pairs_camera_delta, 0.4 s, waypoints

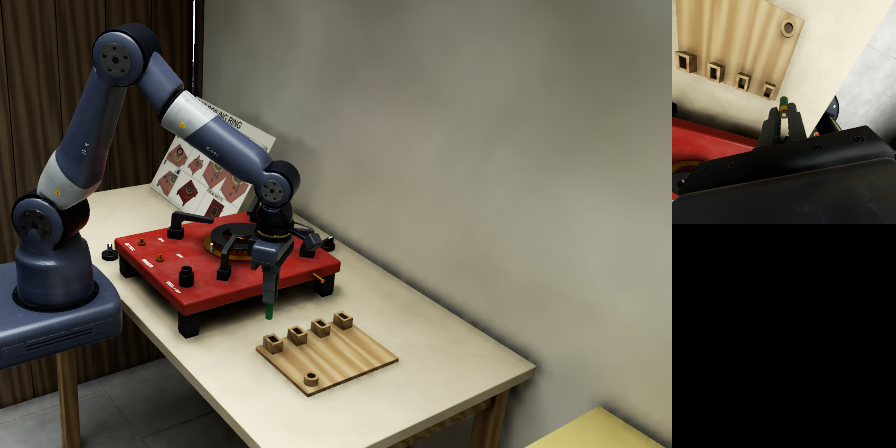R -124 132 1431, -9 91 40, -25 37 -90, 13. Base. Camera 870, 9 -91 -41

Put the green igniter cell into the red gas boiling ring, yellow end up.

position x=-108 y=-84 z=+50 rotation rx=+0.6 ry=-2.5 rz=-0.8 grip=-4 | base forward=+0 left=+0 turn_left=+0.0
